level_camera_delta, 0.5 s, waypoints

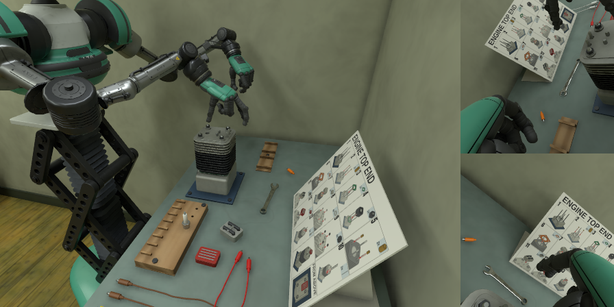R -15 316 771, 5 100 -1, 96 -5 -27, 96, tips 15 -13 123, 23 106 124, 6 107 125, -10 40 66, -22 39 59. L 30 305 1019, 0 100 2, -56 -2 83, 10, tips 18 -29 106, 17 -64 108, 7 -44 74, -10 -40 66, -22 -39 59. Base. Camera 582, -1 49 87, 100 1 0

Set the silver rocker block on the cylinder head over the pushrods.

R493551401501525502479t500515501i501487501m500486500r500500500l501500501 L500500500500500500501t500501500i500500500m500500500r500500500l500500500 B500500500
